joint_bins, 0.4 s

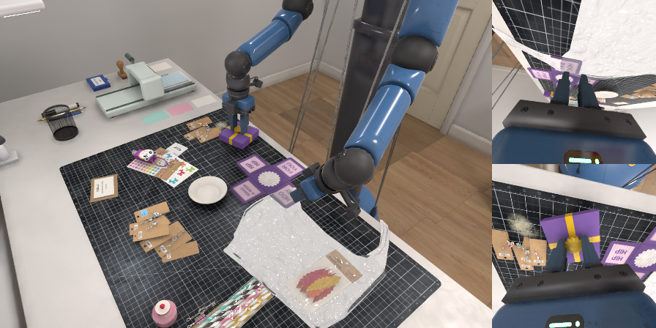R joints -10 -12 92 0 -80 -5, 345 -171 52, 0 0 -100, -25 97 0, 31. L joints 14 7 68 33 -88 -114, 436 178 71, -5 -58 -82, 100 -9 0, 20. Torso joints 815. Base. Camera 932 541 691, -50 -57 -65, -75 66 -1

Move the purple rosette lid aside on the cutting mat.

188 109 150 129 125 122 76 128 128 127 128 128 128 54 128 128 128 128
